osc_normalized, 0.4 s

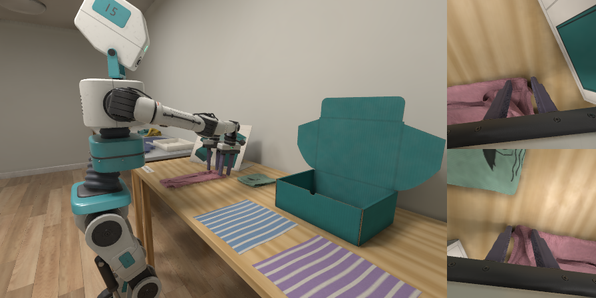R 560 -35 27, -14 10 -98, -99 -8 14, 44. L 557 86 28, -14 -11 -98, 99 -6 -13, 43. Base. Camera -85 -1043 405, 53 83 -20, 84 -54 0

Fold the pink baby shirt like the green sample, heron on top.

[0.000, -0.002, -0.065, 0.000, 0.000, -0.007, 0.31, 0.001, 0.002, -0.063, 0.000, 0.000, 0.007, 0.33, 0.000, 0.000, 0.000]
